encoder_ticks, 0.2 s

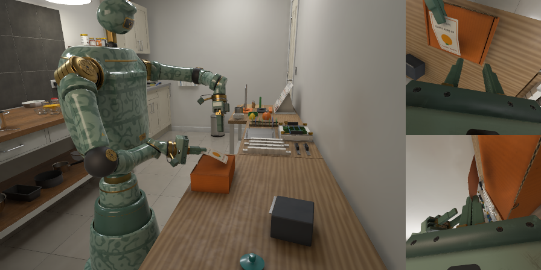R joints 37 32 -89 114 -32 -68 26, 424 -7 134, 88 44 -16, -19 2 -98, 0. L joints 86 39 -89 103 108 -81 87, 480 108 199, 8 -30 -95, 1 95 -30, 40. Torso joints 363. Base. Camera 651 -993 500, -21 94 -28, 98 22 -3
2470,2411,1035,3348,1683,1273,2342,0,3027,2496,1033,3225,3276,1127,3036,40,363,0,0,2048

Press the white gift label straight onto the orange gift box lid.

2459,2411,1027,3322,1657,1295,2361,0,3040,2366,987,3139,3253,1083,3106,40,363,0,0,2048
